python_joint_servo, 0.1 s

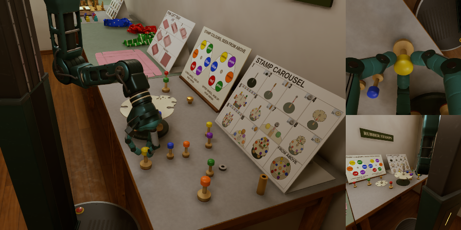R joints 35 -12 121 -10 -70 -164, 307 -181 925, 0 0 -100, -64 77 0, 24, tips 0 -20 153, 17 10 153, -18 10 153. Torso joints 813. Base. Camera 365 -895 1451, 3 87 -49, 100 -2 2
arm.servo_j([0.609, -0.210, 2.104, -0.183, -1.222, -2.866])
arm.gripper.move(0.024)
arm.move_thumb(0.000, -0.020, 0.153)
arm.move_index(0.017, 0.010, 0.153)
arm.move_middle(-0.018, 0.010, 0.153)
torso.move(0.813)
base.move(0.000, 0.000, 0.000)

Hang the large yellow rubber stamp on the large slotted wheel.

arm.servo_j([0.600, -0.207, 2.125, -0.187, -1.247, -2.862])
arm.gripper.move(0.007)
arm.move_thumb(0.000, -0.012, 0.149)
arm.move_index(0.006, 0.004, 0.147)
arm.move_middle(-0.007, 0.004, 0.147)
